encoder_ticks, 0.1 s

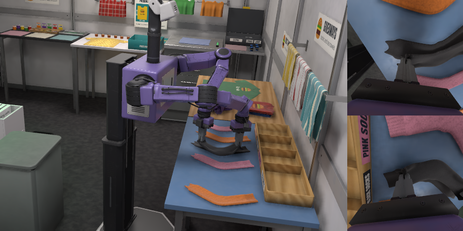R joints 96 -6 65 68 -51 -81 -29, 492 94 854, 0 0 -100, -85 -53 0, 3. L joints 105 31 58 132 -75 -75 9, 306 74 856, -1 0 -100, 93 -36 0, 3. Torso joints 747. Base. Camera 637 -1746 1709, -24 90 -37, 96 28 6
3136,1983,2785,2822,1469,1123,1714,3,3241,2399,2713,3554,1194,1189,2155,3,747,0,0,2048

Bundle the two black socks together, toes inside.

3128,1962,2783,2802,1469,1127,1715,1,3242,2419,2698,3565,1179,1193,2147,1,747,0,0,2048
